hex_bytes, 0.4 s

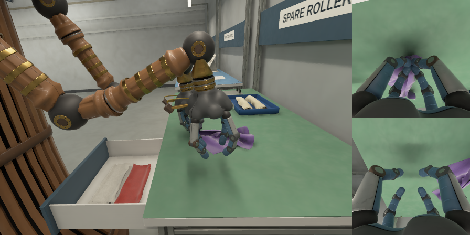R 94 279 486, 14 99 -1, 73 -10 68, 64, tips 0 -42 179, 42 0 179, 0 42 179, -42 0 179. L 60 335 753, 14 99 -3, -54 10 84, 6, tips 0 14 177, 12 -1 177, 0 -12 177, -10 1 176. Base. Camera 1186, -2 34 94, 100 7 0

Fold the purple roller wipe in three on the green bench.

81083D80D80E8165E5AC3800800800800800800800800800800800800800800800800800800FFF800800800800800800800800800800800800800800800
